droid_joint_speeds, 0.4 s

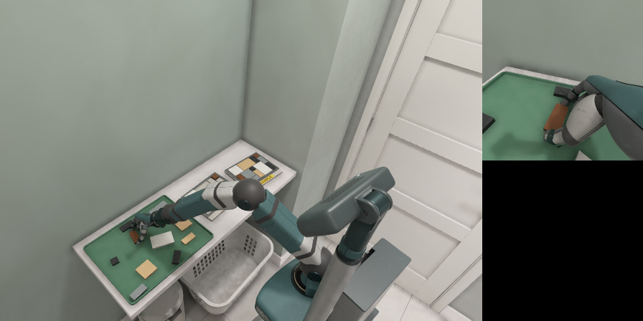R joints -31 43 92 -1 44, 641 387 19, 3 51 -86, 100 -6 0, 35, tips 16 12 124, 15 81 125, 7 43 71. Torso joints 594. Base. Camera -173 604 1109, 55 -52 -65, -64 -76 7

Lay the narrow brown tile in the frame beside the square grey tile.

[0.00, 0.01, -0.07, 0.11, -0.14, 0.79, 0.000, 0.000, 0.000, -0.002, -0.004, 0.001, 0.000, 0.000, -0.006, 0.000, 0.000, 0.000, 0.000]
